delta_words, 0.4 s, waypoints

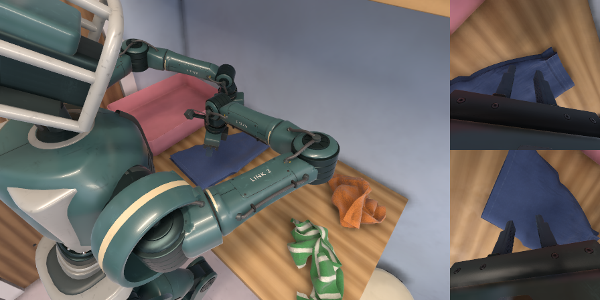R -42 599 582, -16 97 18, 9 -16 98, 37. L 38 619 766, 14 98 12, 99 -13 -7, 33. Base. Camera 1475, 1 72 69, 100 -2 0

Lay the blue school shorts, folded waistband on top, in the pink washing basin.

R right 63 down 6 near 7 tipnear 1 cw 19 tipleft 8 open 3 L left 37 down 1 near 18 tipnear 3 ccw 22 tipleft 3 open 7 B500500500
